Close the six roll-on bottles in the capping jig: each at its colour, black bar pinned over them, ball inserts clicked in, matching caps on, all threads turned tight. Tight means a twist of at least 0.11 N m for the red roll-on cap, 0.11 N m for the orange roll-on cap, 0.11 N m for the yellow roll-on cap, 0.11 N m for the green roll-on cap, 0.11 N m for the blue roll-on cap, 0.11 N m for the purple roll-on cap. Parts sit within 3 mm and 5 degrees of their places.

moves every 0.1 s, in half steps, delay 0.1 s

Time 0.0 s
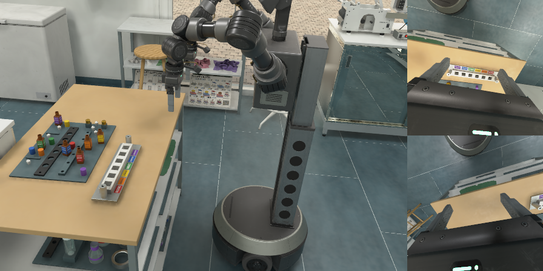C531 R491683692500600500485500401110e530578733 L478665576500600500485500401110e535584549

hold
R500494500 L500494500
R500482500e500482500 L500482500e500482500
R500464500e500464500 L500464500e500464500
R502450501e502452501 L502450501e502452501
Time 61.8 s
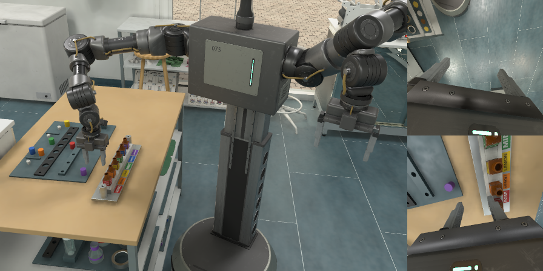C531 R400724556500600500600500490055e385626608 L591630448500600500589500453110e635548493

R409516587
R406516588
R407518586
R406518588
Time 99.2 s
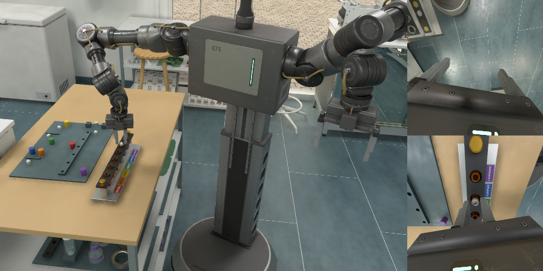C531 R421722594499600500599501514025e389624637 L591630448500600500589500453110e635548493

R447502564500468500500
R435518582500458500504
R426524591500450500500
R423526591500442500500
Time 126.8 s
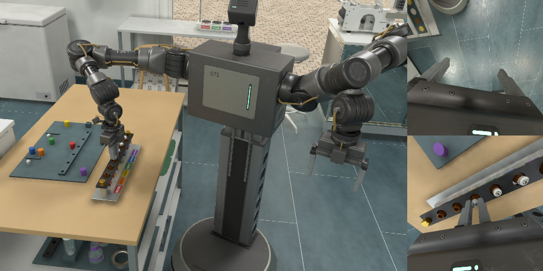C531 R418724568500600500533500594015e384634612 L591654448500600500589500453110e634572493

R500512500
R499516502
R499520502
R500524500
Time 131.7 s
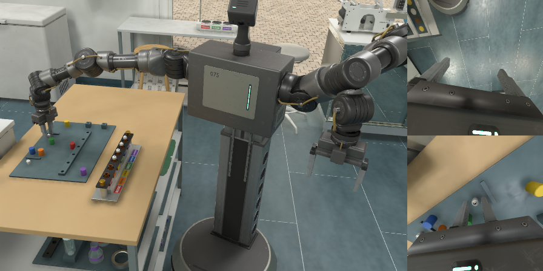C531 R327742632500600500542500591029e387647628 L591654448500600500589500453110e634572493

hold
hold
R500498500500500500479
hold
hold
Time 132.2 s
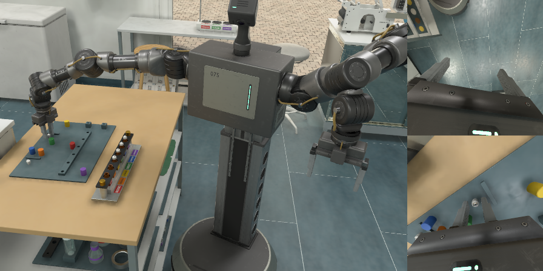C531 R327742632500600500542500591028e387648628 L591654448500600500589500453110e634572493

hold
hold
hold
R500488500
R503474499
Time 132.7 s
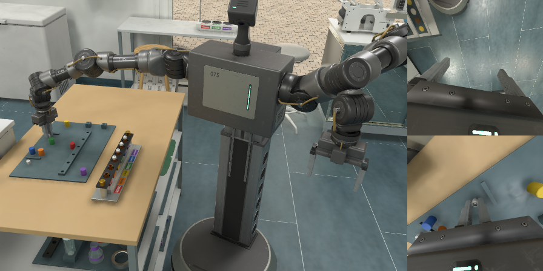C531 R327742632500600500542500591015e387648628 L591654448500600500589500453110e634572493

R519458484
R543454465
R572458441
R592468423
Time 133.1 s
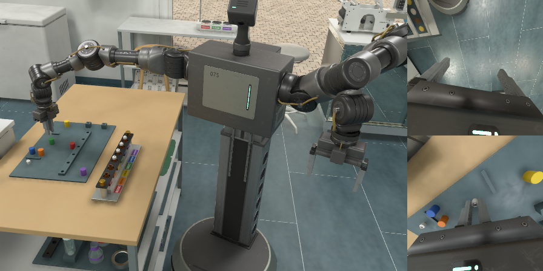C531 R332734627499600500542500591015e388642636 L590654448500600500589500453110e634572493

R600476414
R605480409
R605484409
R607484410
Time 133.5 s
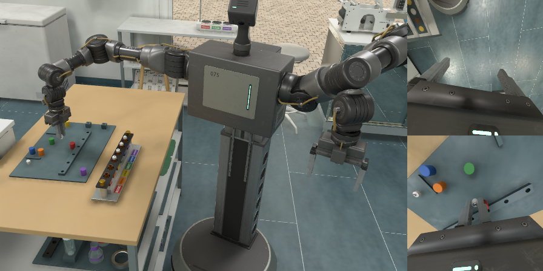C531 R352729610499600501542500591015e393639649 L591654448500600500589500453110e634572493

R607484410
R608484409
R607484410
R608484409
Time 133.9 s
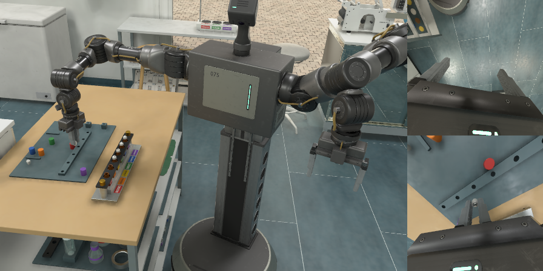C531 R373725592498600500542501591015e392638647 L591654448500600500589500453110e634572493

R608484409
R608486409e474486409
R610486408e477476392
R608484409e482462376 Le500500500
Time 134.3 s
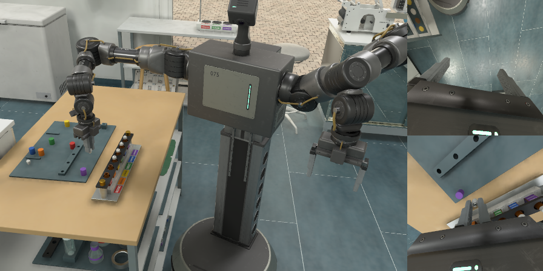C531 R394722573499600500542501591015e387637633 L591654448500600500589500453110e634572493

R599488420e490458374
R589492428e498466381
R565502448e503484408
R541510467e504498439
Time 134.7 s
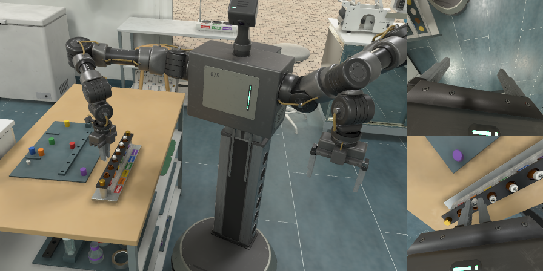C531 R413720557499600500542500591015e384630608 L591654448500600500588500453110e634572493

R521510485e502500471
hold
hold
hold
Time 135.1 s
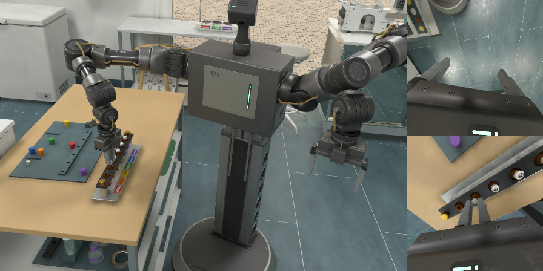C531 R417721554500600500542500591015e385629600 L590654448500600500589500453110e634572493

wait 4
R500500500
hold
hold
R500502500
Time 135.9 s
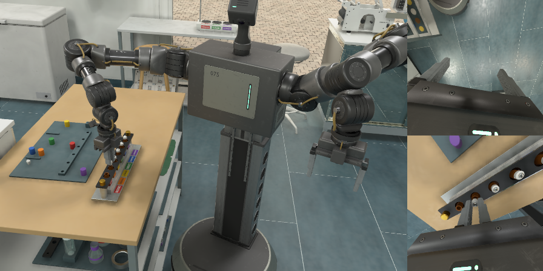C531 R417721554500600500542500591015e385629600 L591654448500600500589500453110e634572493

R499504502
R499506502
R499508502
R499510502
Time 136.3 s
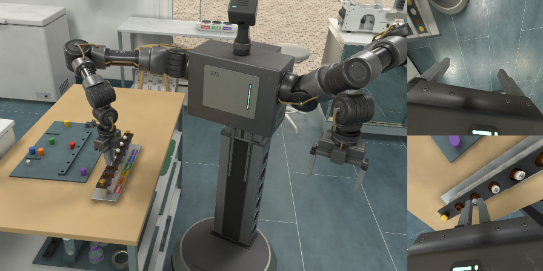C531 R417722555500600500542500591015e385630600 L591654448500600500589500453110e634572493

R500512500
R500512500
R500512500
R500512500
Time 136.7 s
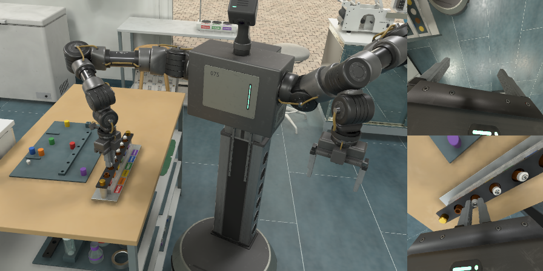C531 R417724555500600500542500591015e385631600 L591654448500600500589500453110e634572493

R500512500
R500518500
R500522500
R499526502
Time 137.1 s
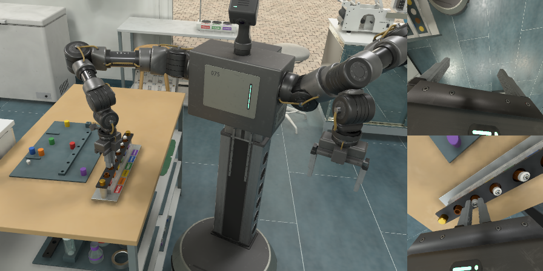C531 R417725555499600500542500591015e385632599 L591654448500600500589500453110e635572493

R499528502
R497502498
R497502501
hold
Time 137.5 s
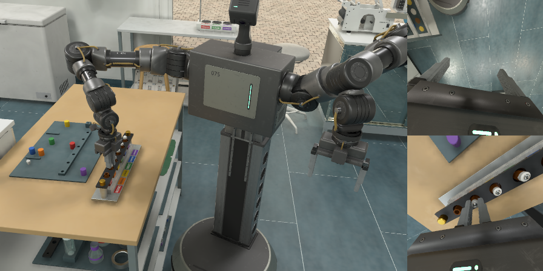C531 R417725555500600500542500591015e385632599 L591654448500600500589500453110e635572493

hold
hold
hold
R498502499500500500510
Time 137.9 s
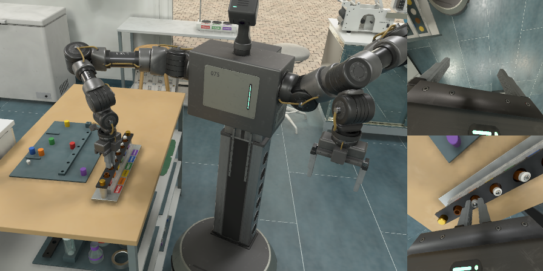C531 R417725555500600500542500591015e385632600 L591654448500600500589500453110e634572493

R500502500
hold
hold
hold
R500486500
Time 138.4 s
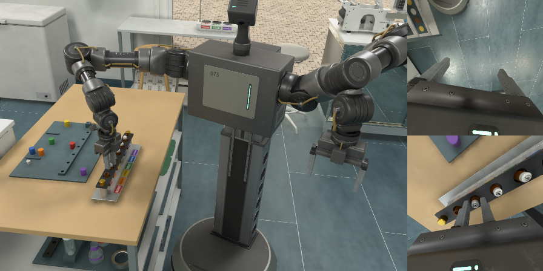C531 R417726555500600500542500591025e385632599 L591654448500600500589500453110e634572493

R497470501
R481464505
R459470513
R427486519
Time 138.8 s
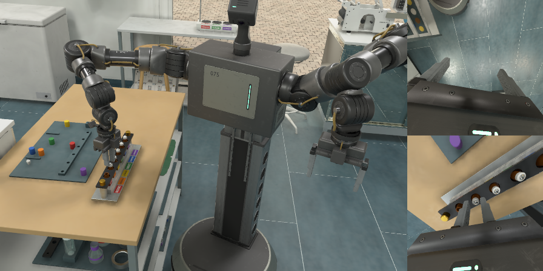C531 R415721555500600500542500591025e385630602 L591654448500600500589500453110e634572493

R399502527500500500504
R381514533e501506567
R379518533e504504551
R375518531e503508542
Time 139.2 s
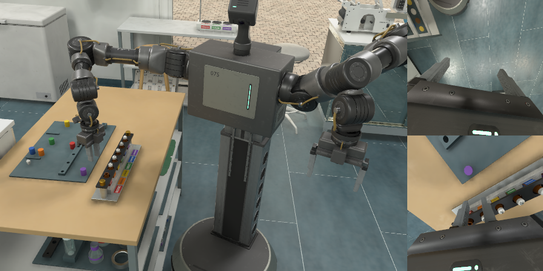C531 R397720560500600500542500591029e384631615 L591654448500600500589500453110e635572493

R377518532
R375516531
R375518531
R374520533
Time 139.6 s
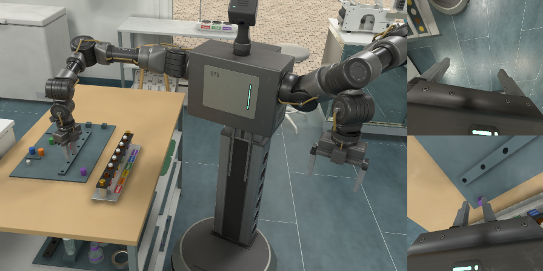C531 R372724566501600500542500591029e385633621 L591654448500600500589500453110e634572493

R375520531
R377518532e497506444
R376518530e498512423 Le500500500
R393518526501500503500e498528415
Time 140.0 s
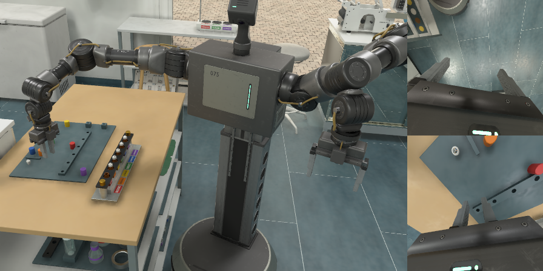C531 R347728573501600500542500591029e384634615 L591654448500600500589500453110e635571492

R414518522e505550412
R433516518502502501500e515556399
R448522513
R460518504501498503500
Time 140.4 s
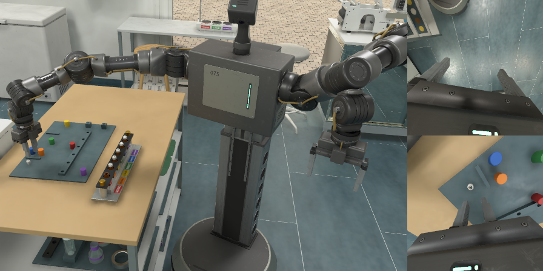C531 R329731579501600500543500590029e385642596 L590654448500600500589500453110e635571493

R479512499
hold
hold
hold
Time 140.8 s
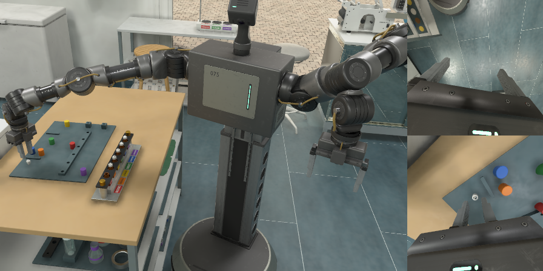C531 R324734579500600500542500591029e388651588 L591654448500600500588500453110e634572493

hold
R501502498 L501504498
R500512500e501514498 L500512500e500512500
R500518500e501522498 L500520500e500520500
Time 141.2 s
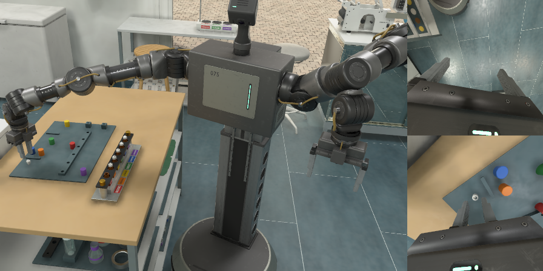C531 R324734579500600500542500591029e388651588 L591654448500600500589500453110e635572493

R500516500e501520498 L499516502e499518502
L500506500
hold
hold
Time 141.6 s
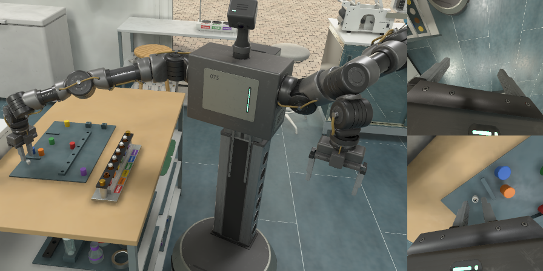C531 R323737579500600500542500591029e388654587 L590657448500600500589500453110e634575493

hold
L500500500
hold
hold
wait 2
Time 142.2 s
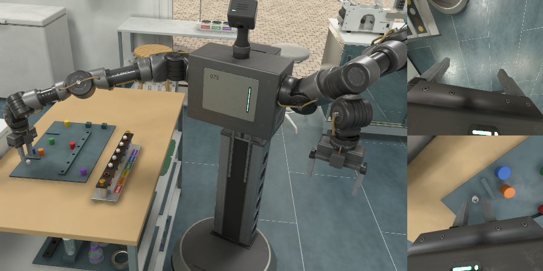C531 R323737579500600500542500591029e388654587 L591657448500600500589500453110e635575493

R500520500
R503536499
R502532501
hold
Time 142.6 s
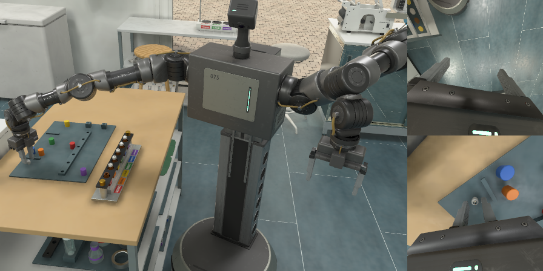C531 R324741579500600500542500591029e389657587 L591657448500600500589500453110e635575493

hold
hold
R500498500500500500479
R500500500
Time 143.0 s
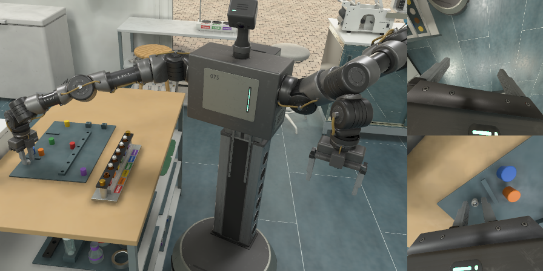C531 R324742579500600500542500591029e389658587 L591657448500600500589500453110e635575493

hold
hold
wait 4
R500488500
R503474499
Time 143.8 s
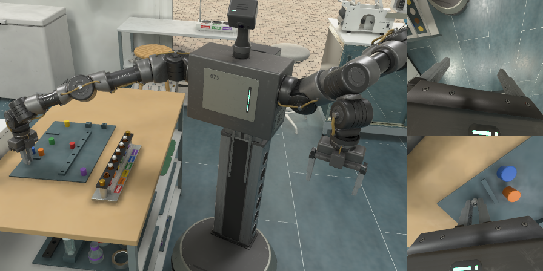C531 R324742579500600500542500591014e389658587 L591657448500600500589500453110e635575493

R523464493500502500500e482438536
R548458483e474414580
R572460471e475422606
R584468467
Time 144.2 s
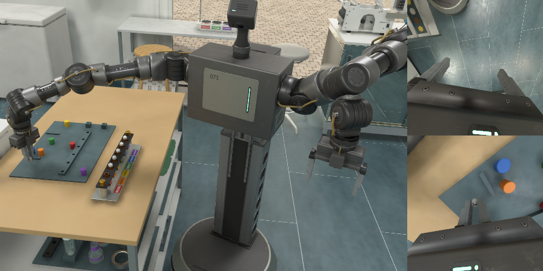C531 R328736578500600500543500590014e386647595 L590657448500600500589500453110e634575493

R594476461
R604478456
R616480452
R621480452
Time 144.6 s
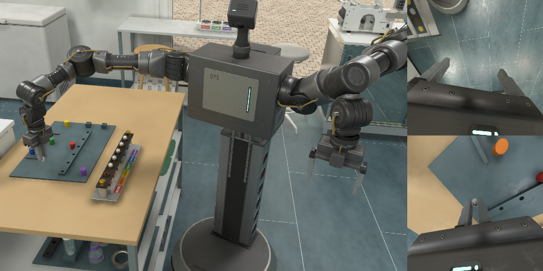C531 R346730570499600500542500591014e384639612 L591657448500600500589500453110e634575493

R623480453499500497500e502486508
R624480451e500486493
R625480450e500478474
R624482451e501478456
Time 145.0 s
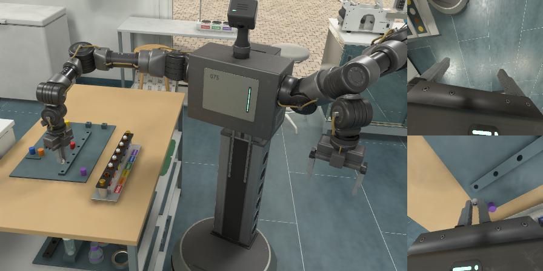C531 R370726560499600499542501591014e384637616 L591657448500600500589500453110e634575493

R624482451e502468443
R625482453e504472432
R620482454e506478429
R611488458e510486422
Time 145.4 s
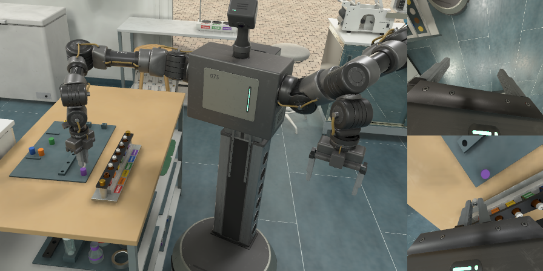C531 R395721550499600500542501591014e385631606 L591657448500600500589500453110e635574492

R594496466e513480426
R567504475e513480440
R542510486e510490461
R518508494
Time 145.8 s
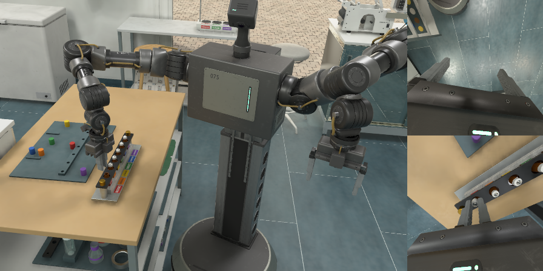C531 R413720543499600500542501591014e387627591 L591657448500600500589500453110e634575493

hold
hold
hold
hold
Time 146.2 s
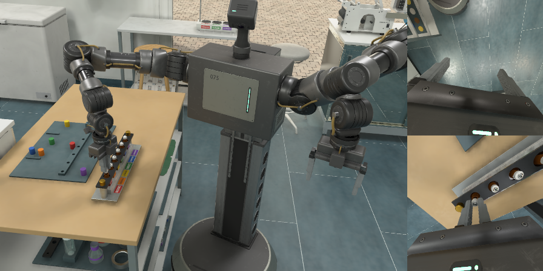C531 R415721542500600500542500591014e387627589 L591657448500600500588500453110e634575493

hold
hold
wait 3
R502502501
R502504501
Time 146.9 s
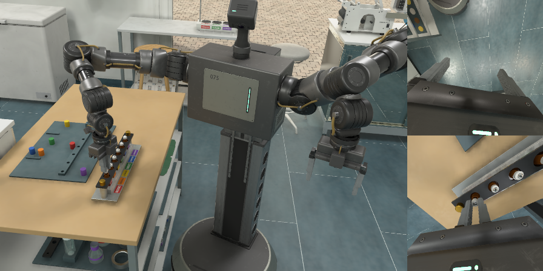C531 R415721542500600500542500591014e387627589 L591657448500600500589500453110e634575493

R502508501
R500512500
R500514500
R500512500
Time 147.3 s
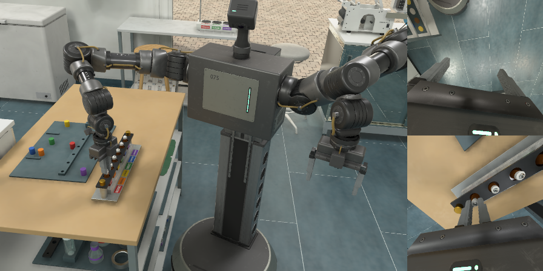C531 R416723542500600500542500591014e387628589 L591657448500600500589500453110e634575493

R500510500
R500512500
R500512500
R500516500
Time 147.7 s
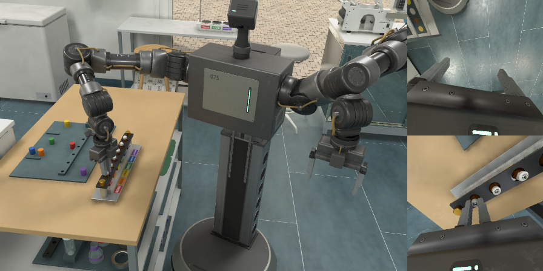C531 R416724542500600500542500591014e387629589 L591657448500600500589500453110e634575493

R500520500
R499524502
R499528502
R498502499500500500500
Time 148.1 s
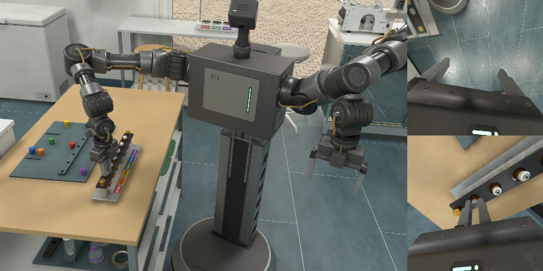C531 R416725542500600500542500591015e387630588 L591657448500600500589500453110e634575493

hold
R498500499
hold
hold
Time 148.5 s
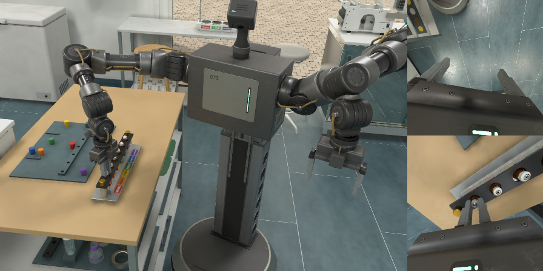C531 R416725542500600500542500591014e387630588 L590657448500600500588500453110e634575493

hold
R500500500500500500510
hold
hold
